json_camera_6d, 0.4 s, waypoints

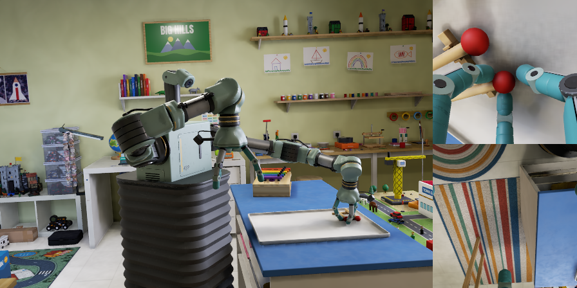R 44 98 1146, 5 99 11, 54 -12 83, 142, tips 0 -82 147, 71 41 147, -71 41 147. L 553 317 1720, 3 94 35, 6 35 -94, 27, tips 0 22 147, 18 -11 147, -19 -11 147. Base. Camera 557, -5 -99 -11
{"right": {"position": [0.044, 0.098, 1.146], "rotation": [-0.841, -0.023, 0.541, 0.539, -0.120, 0.834], "gripper": 0.142, "thumb": [0.000, -0.082, 0.147], "index": [0.071, 0.041, 0.147], "middle": [-0.071, 0.041, 0.147]}, "left": {"position": [0.553, 0.317, 1.720], "rotation": [0.998, -0.049, 0.040, 0.055, 0.346, -0.936], "gripper": 0.027, "thumb": [0.000, 0.022, 0.147], "index": [0.018, -0.011, 0.147], "middle": [-0.019, -0.011, 0.147]}, "base": [0.000, 0.000, 0.000]}

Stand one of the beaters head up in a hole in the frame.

{"right": {"position": [0.044, 0.098, 1.146], "rotation": [-0.841, -0.024, 0.541, 0.539, -0.119, 0.834], "gripper": 0.142, "thumb": [0.000, -0.082, 0.147], "index": [0.071, 0.041, 0.147], "middle": [-0.071, 0.041, 0.147]}, "left": {"position": [0.553, 0.317, 1.720], "rotation": [0.998, -0.049, 0.040, 0.055, 0.347, -0.936], "gripper": 0.017, "thumb": [0.000, 0.015, 0.147], "index": [0.016, -0.010, 0.147], "middle": [-0.013, -0.008, 0.147]}, "base": [0.000, 0.000, 0.000]}
